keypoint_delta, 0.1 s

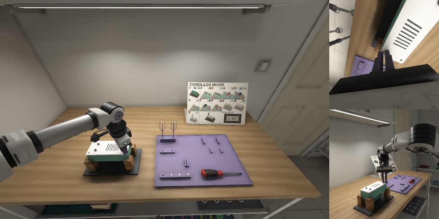R -185 496 348, 0 100 0, -64 0 77, 7. Base. Camera 637, 0 60 80, 100 0 0

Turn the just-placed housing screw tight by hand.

R500500500495500505505500495
